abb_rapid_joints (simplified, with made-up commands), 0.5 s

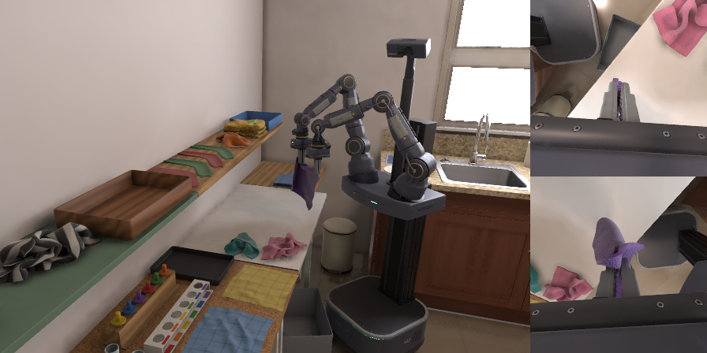R joints 62 2 43 118 -21 57 -95, 329 -343 1062, 1 6 -100, -100 6 -1, 6. L joints -72 56 -32 80 9 68 -59, 368 -153 1063, 2 8 -100, 98 -20 0, 3. Torso joints 593. Base. Camera 1532 1277 1670, -49 -81 -33, -86 51 1
T_ROB_R: MoveAbsJ [62.2,2.2,43.4,117.5,-20.6,56.5,-94.8], v10, fine, tool0;
T_ROB_R: g_MoveTo 6.3;
T_ROB_L: MoveAbsJ [-71.8,55.9,-32.0,79.6,9.5,68.1,-58.7], v10, fine, tool0;
T_ROB_L: g_MoveTo 2.9;
Set_torso [592.8];
Set_base [0.0,0.0,0.0];

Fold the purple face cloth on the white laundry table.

T_ROB_R: MoveAbsJ [70.6,4.1,37.2,114.3,3.1,57.3,-113.0], v80, fine, tool0;
T_ROB_R: g_MoveTo 6.4;
T_ROB_L: g_MoveTo 0.0;
Set_base [0.0,-0.1,0.0];
